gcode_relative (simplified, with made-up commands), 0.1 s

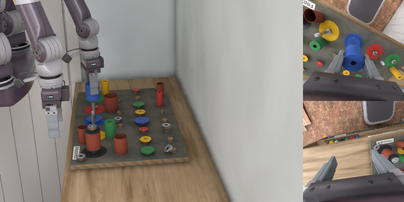R 261 -400 205, 0 0 -100, 0 100 0, 94. L 354 -3 155, 0 0 -100, -26 96 0, 49. Base. Camera 428 -1650 798, 8 92 -39, 100 -10 -2

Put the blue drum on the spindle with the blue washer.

T2 G91 G1 X0.1 Y0.2 Z-7.2 A0.0 B0.0 C0.0 S43.0
